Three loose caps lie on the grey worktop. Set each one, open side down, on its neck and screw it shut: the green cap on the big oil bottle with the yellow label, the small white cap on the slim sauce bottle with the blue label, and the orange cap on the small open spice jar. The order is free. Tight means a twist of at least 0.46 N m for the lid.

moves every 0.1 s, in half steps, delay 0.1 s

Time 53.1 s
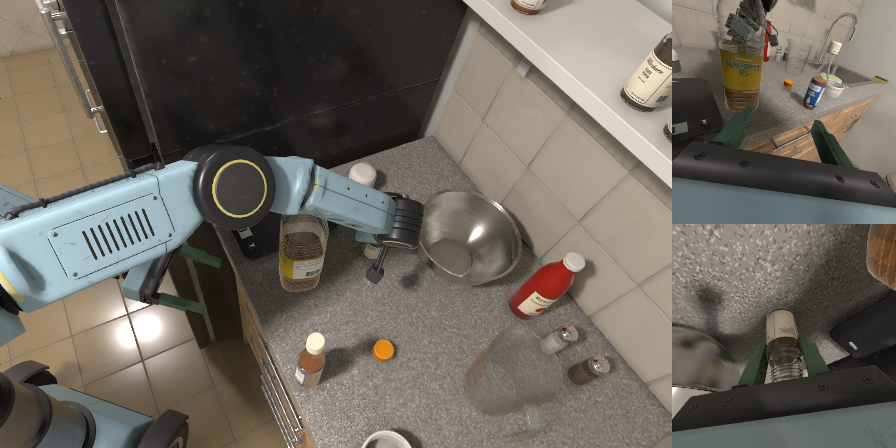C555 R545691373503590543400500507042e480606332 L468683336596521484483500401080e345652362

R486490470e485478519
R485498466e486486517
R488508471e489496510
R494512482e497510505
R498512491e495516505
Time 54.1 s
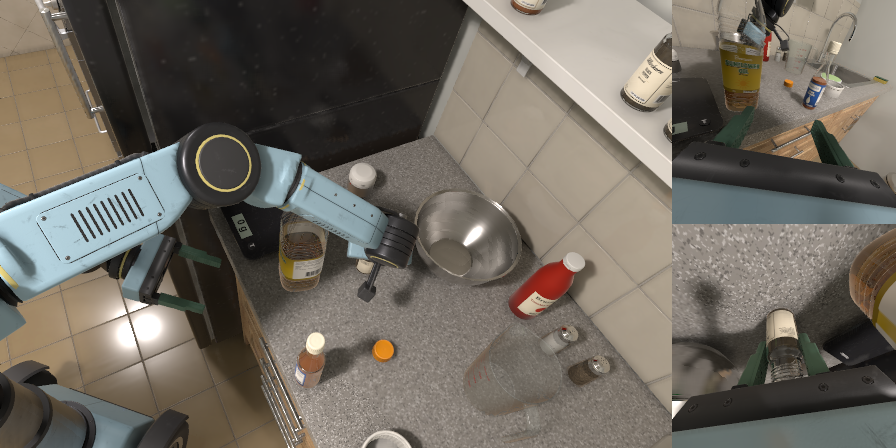C555 R541692365503590543400500507042e476605338 L467683336596521484483500401080e345652362

hold
R500502500500500500514
hold
hold
hold
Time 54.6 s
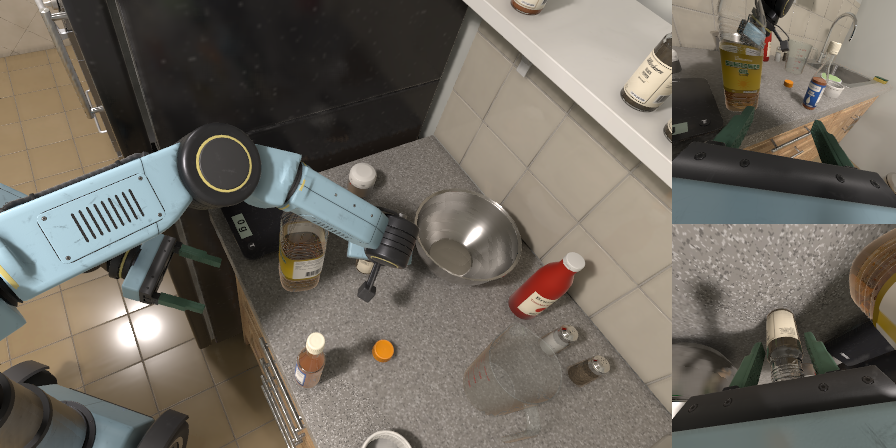C555 R541693365503590543400500507056e476605338 L467683336596521484483500401080e345652362

R500486500
R500464500 L500500500500498498500
R500438498498494500500
R500418492492488500500
R503422468485482501500
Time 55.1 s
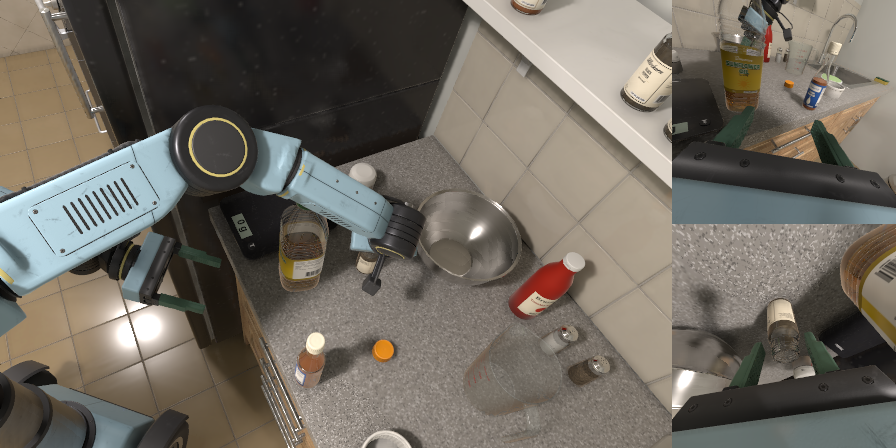C555 R542683364502591542400500504056e475600339 L467683336597520485484500401080e345653361

R508450430480476499500
R513478400478472499500
R517492393480472497500
R516500395480474497500
R516506395481474495500
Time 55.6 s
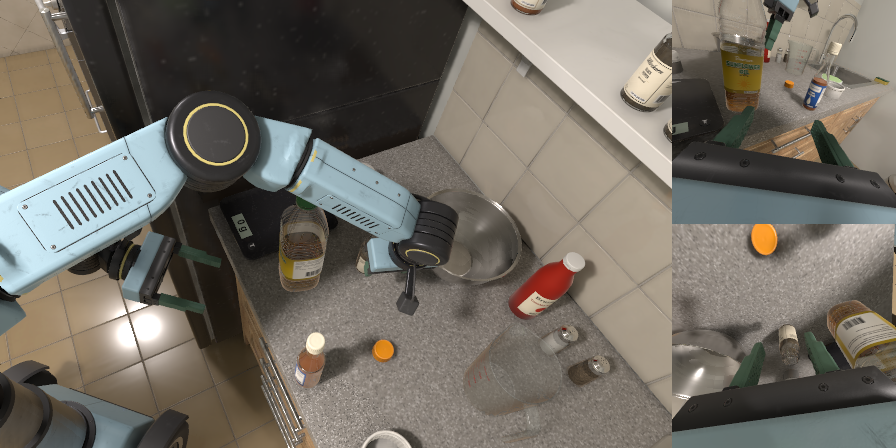C555 R544673342496597525402500481056e477593336 L468683336597520485484500401080e345653361

R516518397481474494500
R514536403479470493500
R513554425479472493500
R507570463481478492500
R503572488487484493500
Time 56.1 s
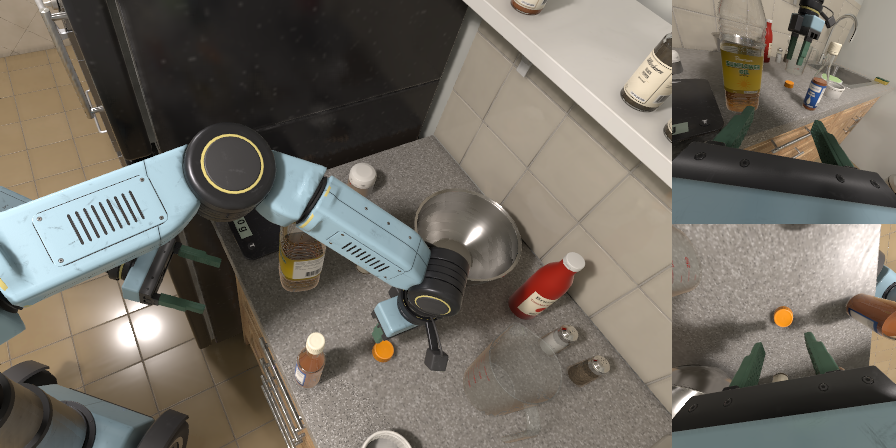C555 R548683318498600505410500457056e481600331 L468683336597520485484500401080e345653361

R500560500493490496500
R500538498
R500516498
hold
R500500502500498500500
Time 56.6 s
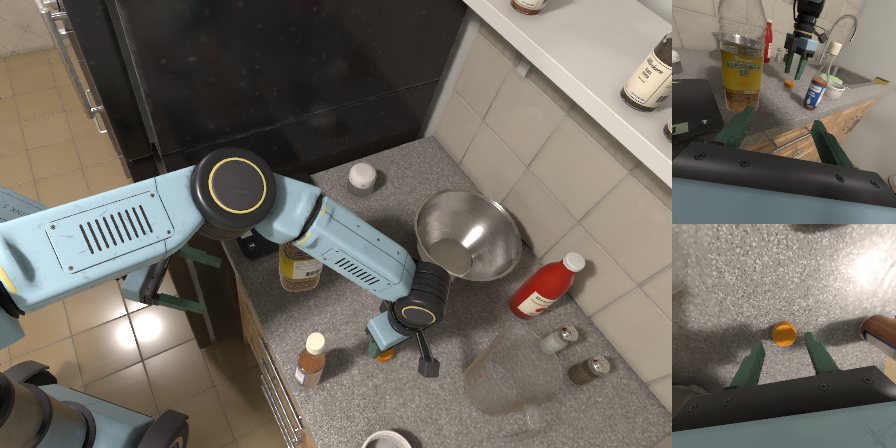C555 R548694317500600500413500451056e481609331 L468683336597520485484500401080e345653361

hold
R500500500500500500500
hold
hold
R500518502
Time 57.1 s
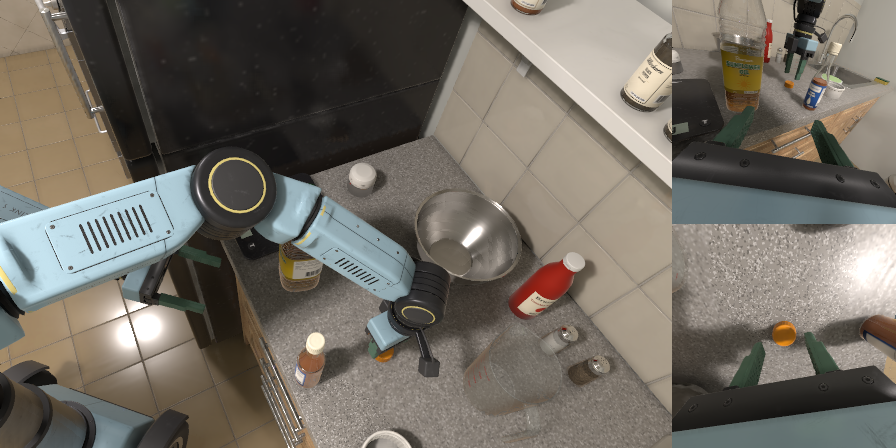C555 R548694318500600500413500451056e481609331 L467683336597520485484500401080e345653361

R500534502
R500540500
R500536500
R500526500
R500516500
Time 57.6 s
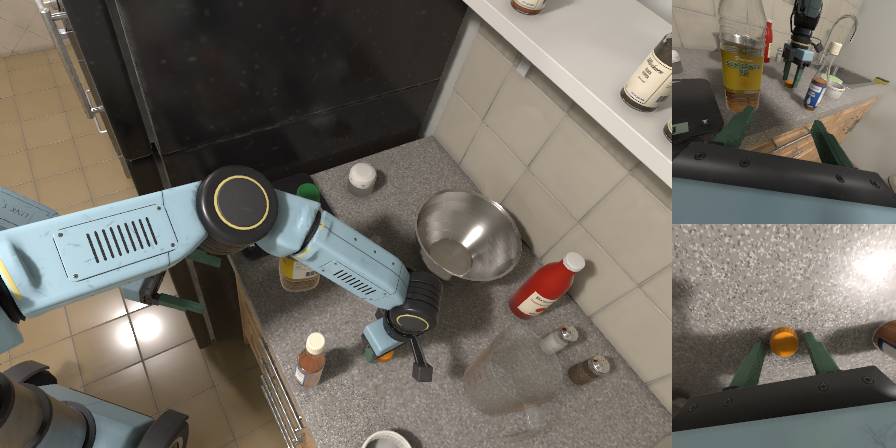C555 R548702318500600500413500451056e482614329 L468683336597520485484500401080e345653361

hold
R500502500
R500500500
hold
R500500500500500500460
